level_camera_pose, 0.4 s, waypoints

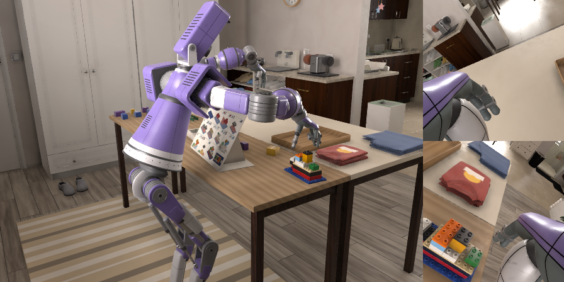R 382 521 1563, -7 100 -3, 92 8 40, 96, tips 15 -12 123, 24 106 124, 7 106 125, -10 40 66. L 275 383 2260, 0 100 0, -56 0 -83, 43, tips 15 -17 124, 24 -75 125, 6 -75 125, -10 -40 66. Base. Camera 1498, -1 30 95, 100 3 0
R595630641493600497592508540096t500500500i500500500m500500500r500500500 L569596815500600500444500417043t500500500i500500500m500500500r500500500 B500500500

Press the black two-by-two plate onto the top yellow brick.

R600626620499600500592501540096 Li500499500m500499500
